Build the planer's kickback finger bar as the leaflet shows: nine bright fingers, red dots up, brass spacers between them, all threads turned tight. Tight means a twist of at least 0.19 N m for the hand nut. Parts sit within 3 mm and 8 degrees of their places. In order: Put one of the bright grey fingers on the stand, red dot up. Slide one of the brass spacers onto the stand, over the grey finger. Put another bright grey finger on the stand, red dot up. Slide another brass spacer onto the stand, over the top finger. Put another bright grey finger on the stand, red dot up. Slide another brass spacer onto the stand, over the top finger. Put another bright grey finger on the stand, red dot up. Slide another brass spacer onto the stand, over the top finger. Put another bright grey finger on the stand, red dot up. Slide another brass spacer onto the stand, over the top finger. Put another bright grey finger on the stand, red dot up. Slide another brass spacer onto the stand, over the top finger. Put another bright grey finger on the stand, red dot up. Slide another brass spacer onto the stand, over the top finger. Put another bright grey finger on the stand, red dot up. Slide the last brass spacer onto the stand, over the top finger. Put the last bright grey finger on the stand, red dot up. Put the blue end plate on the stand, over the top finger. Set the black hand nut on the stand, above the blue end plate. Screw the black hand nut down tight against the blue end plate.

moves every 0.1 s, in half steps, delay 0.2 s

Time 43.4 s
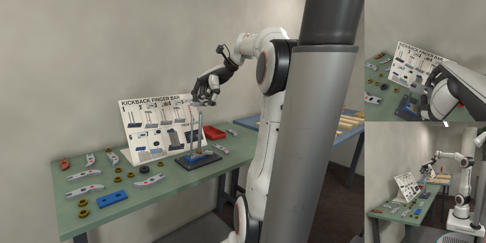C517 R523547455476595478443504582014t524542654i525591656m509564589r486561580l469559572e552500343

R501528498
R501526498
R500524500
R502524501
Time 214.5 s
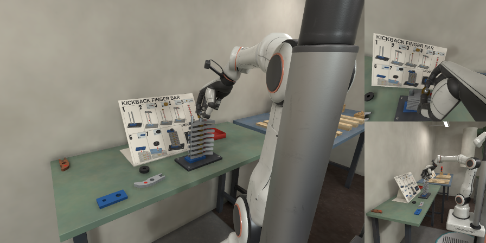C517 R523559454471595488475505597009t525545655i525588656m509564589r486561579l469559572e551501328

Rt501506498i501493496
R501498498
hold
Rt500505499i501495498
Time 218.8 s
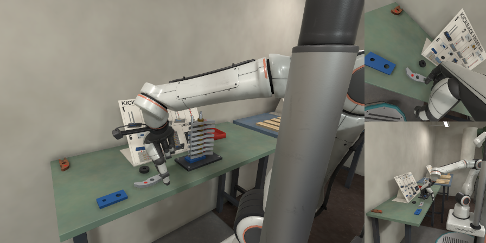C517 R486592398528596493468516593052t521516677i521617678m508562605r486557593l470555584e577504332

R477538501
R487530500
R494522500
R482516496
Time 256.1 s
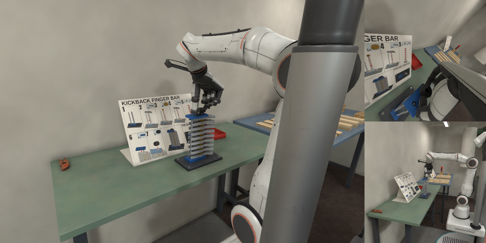C517 R524553454500600501557499582020t524537654i524594655m509563589r486561579l469559572e557501333

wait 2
R504492501t501511497i502491496
Rt500504499i500497499
R504490501t500499500i500501500
R504484501i500501500
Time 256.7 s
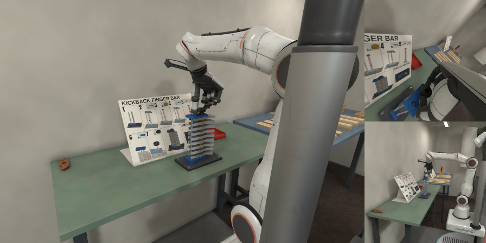C517 R524553455500600500557500582020t524537655i524594655m509563589r486561579l469559572e557501333

R503474499t500499499i500502500
R501464498497500501500t500499500i500503500
R499462497495500503500t499496502i499506502m500499502r500499502l500499502
R497468495t496492511i497510513m500499508r500500505
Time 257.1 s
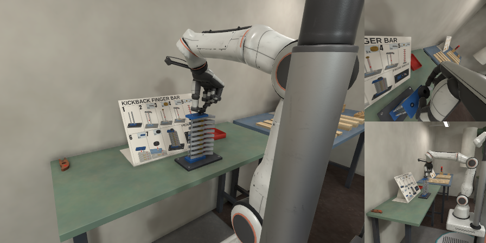C517 R524550455500600501557499582024t524534655i524596656m509563589r486561579l469559572e557501334

R495472490497500501500t497490517i498510520m500499508r500497508l501497507
R492476485497500501500t501486517i499509515m500500509r500499504l501499504
R486484479495500503500t501490510m500500508r500496506l502497505
R481494473i500506502m500500506r500498507l501498504
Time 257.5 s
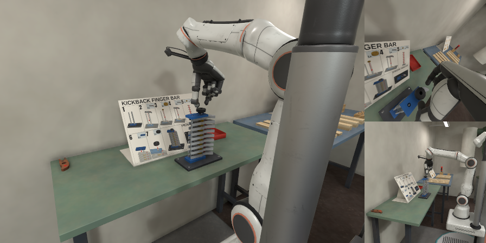C517 R524542454499600498558502582038t521526667i521608671m509562596r486560585l469557576e556500335

R477506466497500501500t501497501r500498505
R472512457497500503500t502499500m500500502r500500503l500500502
R463508444t499500499m500500501r500501501l500501502
R460502441495500503500
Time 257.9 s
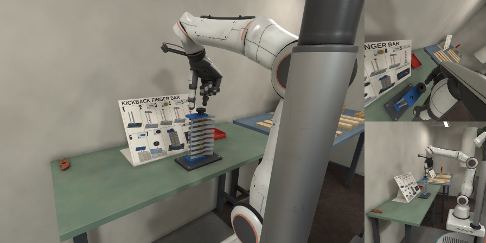C517 R520541448498600497558504582052t522515677i521616677m509562604r486556593l470554582e558501334

R473510460l500501502
R490522491
R500520519
R501510536
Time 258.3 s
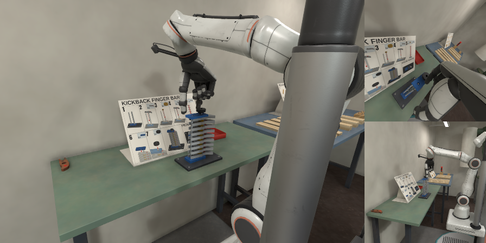C517 R512543437496600495558506581052t522515676i521617678m509562605r486557594l469555584e562501331

R497502541
R497502543i500507501
R508502542i500512501
R523502539i499515501
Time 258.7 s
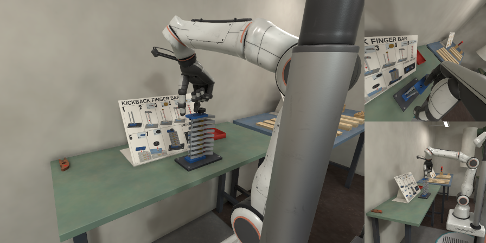C517 R511545442496600494558507581048t522515676i522608677m509562605r486557594l469556585e558501334

R538502527i497518500
R546500513i496517500
R550500493i496511499
R540498479i497502499
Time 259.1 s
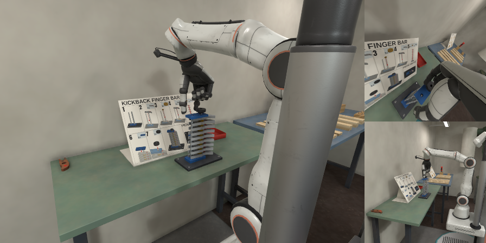C517 R513546450496600494556508582052t522516676i525616678m509562605r486557594l469556585e555500338

R525498468i500494500
R511500464i501492500
R497500463501500498500i501493500
R482500465i501492500
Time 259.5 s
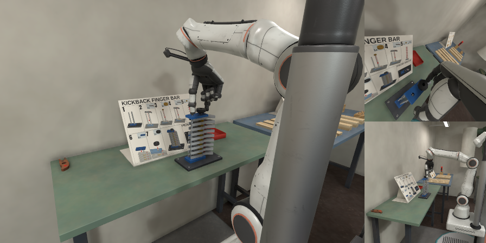C517 R521546447495600494557508582056t521515676i520624677m509562605r486557594l469556585e558501332

R470500476i501492501
R460500487i503490501
R456500505
R457502522i505494500
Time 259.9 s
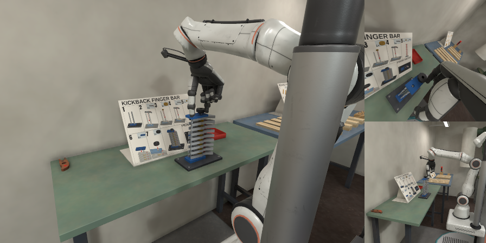C517 R519546440496600495558506581054t521515676i519620677m509562605r486557594l469556585e562502328

R471502537i504503501
R487502542i502507501
R506502542i501511501
R521502538i499513500
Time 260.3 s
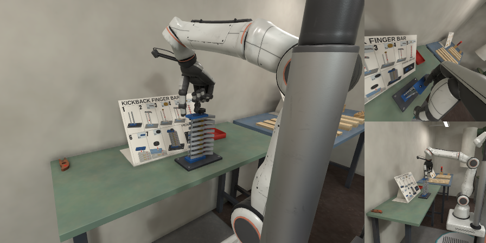C517 R511546442497600495558506581047t521515676i523606678m509562605r486557594l469556585e558501334

R535502528i499515500
R546500515i498516500
R548500494i495512500
R540498479i495504499
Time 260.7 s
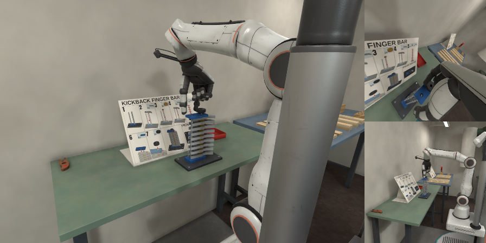C517 R513546450496600494556507582050t522516676i526613678m509562605r486557594l469556585e555500338

R526500470i497498500
R513498464i499495500
R497498463i500494500
R482500465i501492500
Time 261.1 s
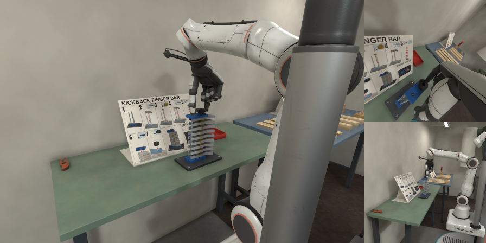C517 R522546447496600494557507582056t521515676i521624678m509562605r486557594l469556585e558501331

R469502478i501492500
R459500489i502491500
R456500505i504491501
R455502522i505494501
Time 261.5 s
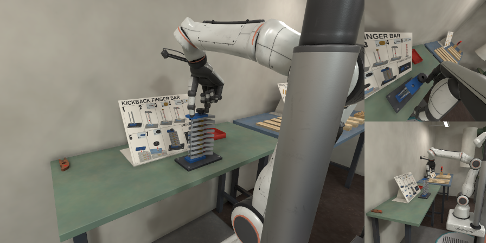C517 R520546440496600495558506581055t521515676i518622677m509562605r486557594l469556585e562502328

R469504538i504502501
R486504544i502506501
R506502542i501510501
R521502538i500513500
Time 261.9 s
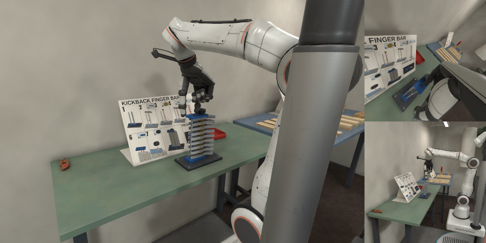C517 R511546442497600495558506581047t521515676i523606678m509562605r486557594l469556585e559501334

R535502528i499516500
R546500519i498517500
R551500512i495514500
R543498509i496505499
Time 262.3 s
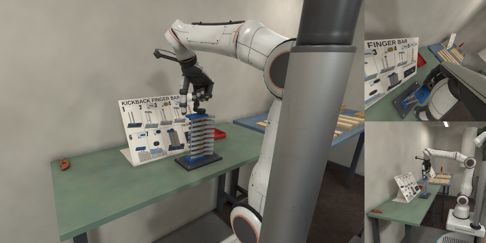C517 R513547450496600494556507582049t522516676i527611678m509562605r486557594l469556585e556500337

R525498508i498497500
Ri499493500
hold
R500500500
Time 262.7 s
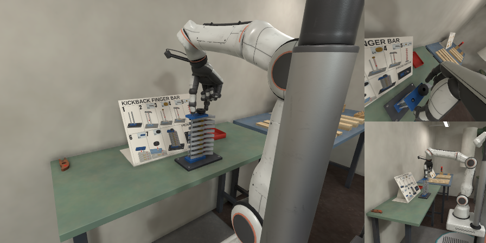C517 R522547452496600494557508582056t521515676i521624678m509562605r486557594l469556585e556500335

Ri500499500
hold
R500500500
hold
R500500500
hold
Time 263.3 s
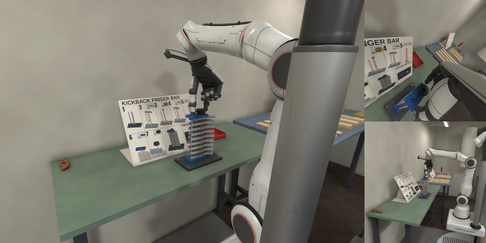C517 R522547452496600494557507582053t521515676i521618678m509562605r486557594l469556585e556500336

hold
R499500483
R498500468
R502498461
R504498461
R496498461i501494500
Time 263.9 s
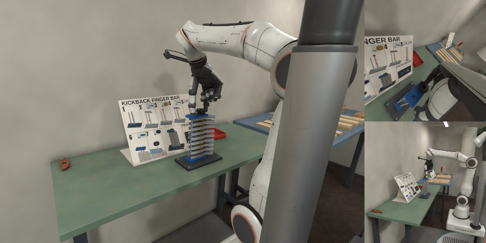C517 R521547449496600494557507582053t521515676i521619678m509562605r486557594l469556585e557501333

R482500465i501492500
R470500474i502491500
R460500487i503490500
R456500505i504492501
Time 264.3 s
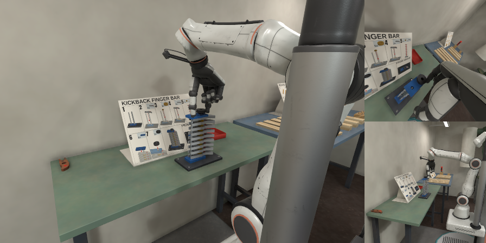C517 R521547441496600495558506581055t521515676i519623677m509562605r486557594l469556585e561502328

R456500520
R470502535i503503501
R487502540i502507501
R504502541i501510500
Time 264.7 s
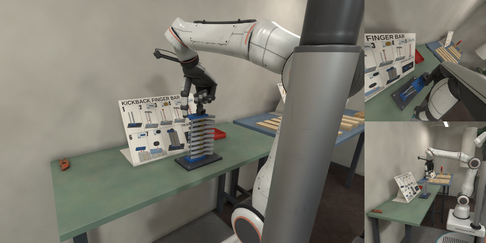C517 R513547440497600495559506581048t521515676i522608678m509562605r486557594l469556585e560501332

R517502539i500513500
R533500529i498515500
R545500516i498515500
R547500498i497511500
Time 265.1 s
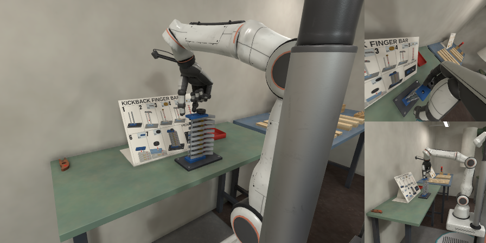C517 R511547448496600494557507582048t522516676i525608678m509562605r486557594l469556585e556500337

R541498484i497503500
R527498473i496499500
R515498465i497497500
R501500463i498495500
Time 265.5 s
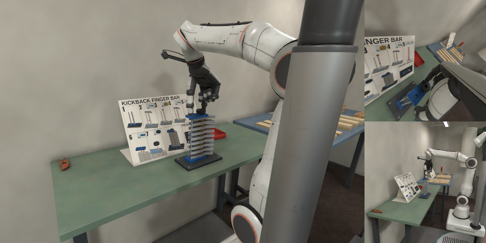C517 R520547449496600494557507582056t521515676i523625678m509562605r486557594l469556585e557501334

R488500465i499493500
R472500475i501493500
R463500484i502491500
R458500499i504491500
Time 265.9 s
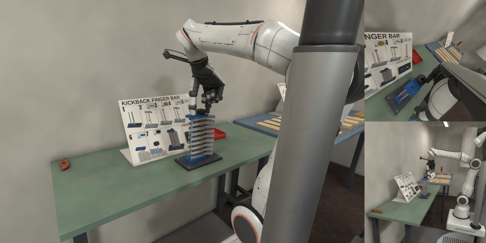C517 R521547441496600495558506581056t521515676i518624678m509562605r486557594l469556585e561502328

R455502517i504491500
R461504536i504498501
R480502542i503505501
R499502542i502508501
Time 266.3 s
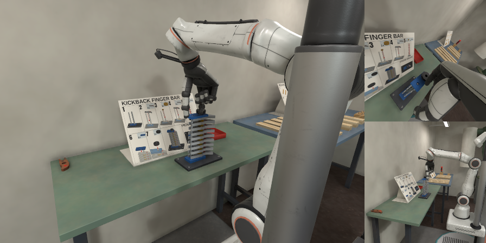C517 R514547439496600495559506580049t521515676i520609677m509562605r486557594l469556585e560501332

R515502540i500511501
R530502532i499514501
R541502523i498516500
R546500519i498514500
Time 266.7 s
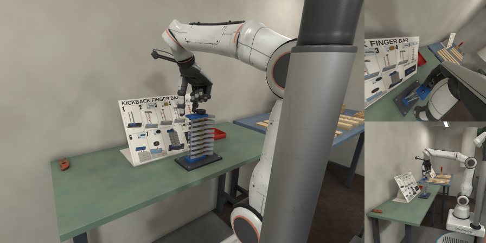C517 R511547448496600494557507582047t522516676i525606678m509562605r486557594l469556585e556500337

R543500516i497507499
R524498512i497499500
Ri498495500
Ri499494500
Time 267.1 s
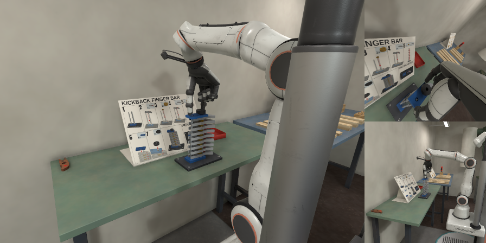C517 R519547452496600494557508582056t521515676i523623678m509562605r486557594l469556585e556500337

hold
R500498500t500503500
R500492500t500506497i500494497
R501484498t501510490i501488487
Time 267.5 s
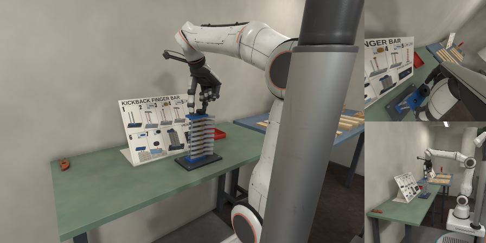C517 R520547453496600494557507582053t521515676i521618678m509562605r486557594l469556585e555500337

R503478499t501511483i502487481
R502476501500498500500t500506488i501493486
R502486501500486500500t500503491i501497492
R502494501502468501500t501504496i501498497
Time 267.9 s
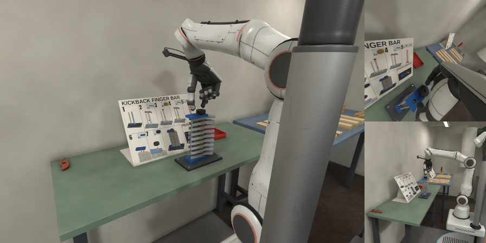C517 R520544453496600494557507582034t522527666i522604664m509562605r486557594l469556585e555500337

R506500502503450499500t501503495
R508500502503434499500t501502498
R505500504504430499500t500500498
R507500504506430502500
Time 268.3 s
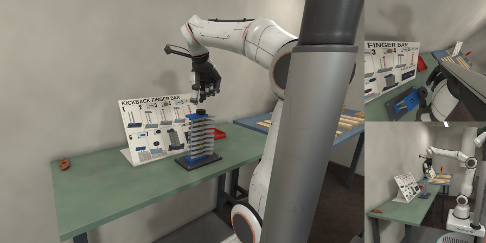C517 R521543453498600494537507593027t523532656i524600656m509562605r486557594l469556585e556501333

R506500502505436504500
R506500502505440504500
R506500502506444502500
R505502504504444501500
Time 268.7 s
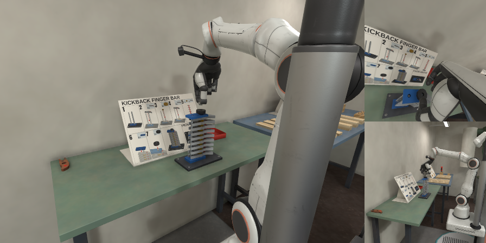C517 R522543454501600495486505599027t523533654i524600656m509562605r486557594l469556585e556501328

R505502504503444503500
R505502504501444503500
R506502502501442503500
R504502501501440504500
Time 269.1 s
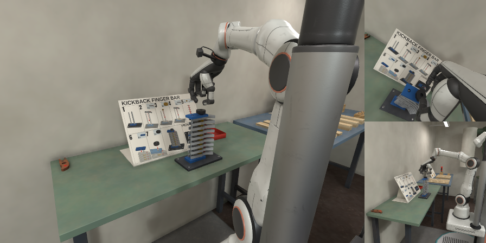C517 R523544455502600498446503584027t523532654i524600656m509562605r486557594l469556585e553501330

R504504501499440504500
R503508503499444502500
R503524503499460502500
R502542501497480501500
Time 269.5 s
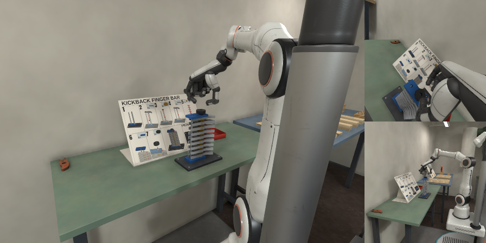C517 R523544455501600501415501552027t523532654i524600656m509562605r486557594l469556585e552500341

R501546498
R500540500
R501522498
R501506498500500500500
